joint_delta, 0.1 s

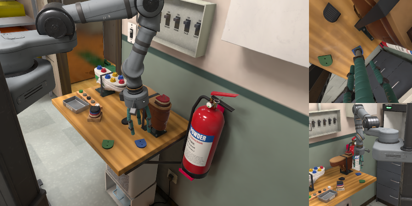R joints 31 29 67 131 8 -32 -106, 338 -327 100, 8 -14 -99, 80 -58 15, 67. Torso joints 968. Base. Camera -400 -536 729, 82 17 -54, 26 -96 9

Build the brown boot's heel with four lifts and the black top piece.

R530454585365478618477500 B500500500
